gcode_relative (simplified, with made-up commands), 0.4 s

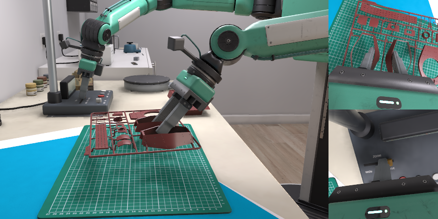R 664 -590 52, 18 -18 -97, -71 -71 0, 0. L 806 -123 84, 52 -39 -76, -60 -80 0, 42. Camera 1283 297 293, -73 -63 -26, -65 76 1

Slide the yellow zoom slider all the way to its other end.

T1 G91 G1 X-1.8 Y-1.9 Z-0.5 A0.0 B0.0 C0.0 S0.4
T2 G91 G1 X0.0 Y-0.1 Z0.0 A0.0 B0.0 C0.0 S37.4
